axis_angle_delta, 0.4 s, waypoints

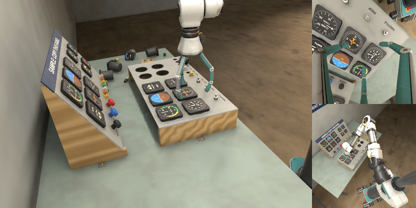R 183 -587 939, 0 -1 -100, 77 64 0, 110, tips 0 -61 199, 53 31 199, -53 31 200. Base. Camera 988 -411 1392, -79 -31 -53, -32 94 -8

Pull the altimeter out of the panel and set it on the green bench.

position: 3.2 1.8 1.1; rotation: 0.01 0.00 1.00 31.0; gripper: 11.5; thumb: 0.0 -0.3 0.0; index: 0.2 0.1 0.0; middle: -0.2 0.1 0.0
base: 0.0 0.0 0.0
